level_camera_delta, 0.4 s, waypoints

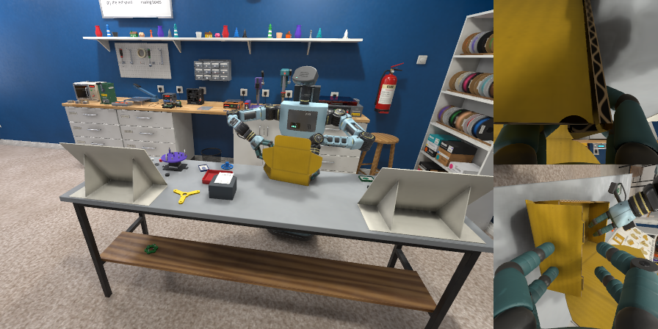R 143 515 1267, 75 61 -28, 56 -80 -22, 51, tips 19 -34 131, 19 33 131, -19 34 131, -19 -32 131. L 359 608 1165, -20 83 -52, 94 0 -35, 4, tips 18 12 129, 19 -8 129, -19 -8 128, -19 12 129. Base. Camera 637, 1 42 91, 100 -2 0

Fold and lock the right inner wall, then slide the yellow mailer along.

R516498493501501502501i500500500m500500500r500497501 L500503500502500499496t500489495i500518489m500514494r500482492 B500500500
